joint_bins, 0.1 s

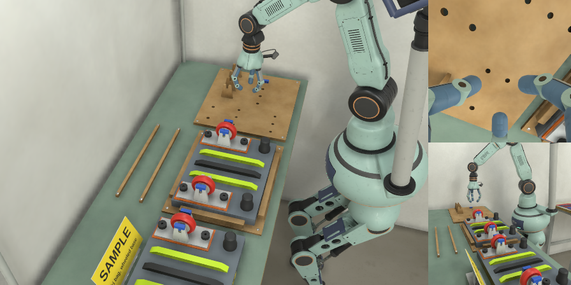R joints 30 10 116 7 47 -111, 344 -196 126, 0 1 -100, 23 97 1, 44, tips 0 -29 146, 26 15 146, -26 15 146. Torso joints 234. Base. Camera 384 1141 1074, 5 -73 -68, -100 -7 1

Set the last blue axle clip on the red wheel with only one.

140 133 125 130 126 113 79 128 128 128 128 128 128 128 128 128 128 128 128 128
